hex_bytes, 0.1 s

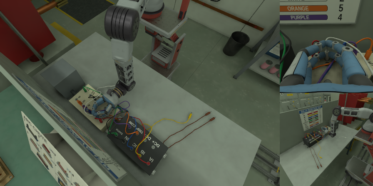R -227 723 240, -64 -1 -77, -77 -2 64, 0, tips 18 -6 145, 18 4 145, -18 12 145, -18 -10 144. Base. Camera 830, 1 89 45, 100 -1 0

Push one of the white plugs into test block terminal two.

80D8017EE800800800B6A8007BF7FE80084B7FC8008458028007BA802800800800
